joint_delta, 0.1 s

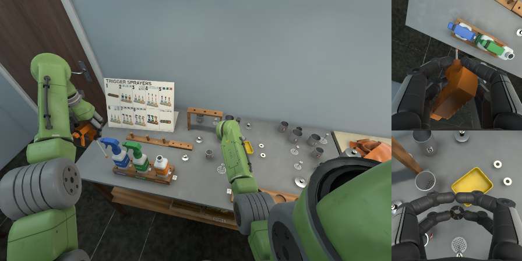R joints 16 -14 69 39 137 77 -72, 577 -428 122, 35 -44 -82, -78 -62 0, 0, tips 18 -9 126, 18 6 125, -18 18 130, -18 -18 131. L joints -4 40 59 13 58 -146 141, 649 163 344, 0 0 -100, -18 -98 0, 11, tips 18 13 146, 18 -14 146, -18 -14 145, -18 14 146. Torso joints 795. Base. Head -22 48. Camera 108 -30 841, 62 -25 -74, -37 -93 0

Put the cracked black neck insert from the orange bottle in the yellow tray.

R542576419457516434526501t500502499i500497498m500484491r500517490 L500501499500500500500489t499493497i503514494m503509496r503487494 B500500500
